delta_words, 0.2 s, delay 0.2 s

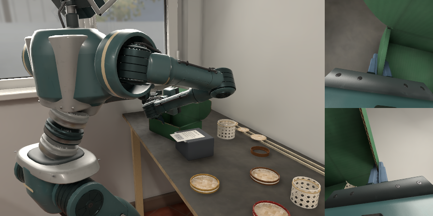R 108 257 1074, 75 -14 64, -11 -99 -9, 2. L -14 433 1188, 38 86 33, 64 1 -77, 9. Base. Camera 454, -1 29 96, 100 2 0

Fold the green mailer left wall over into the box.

R right 3 up 10 tipnear 11 tipleft 13 open 20 L down 21 away 1 tipaway 1 ccw 1 tipright 1 close 1 B500500500
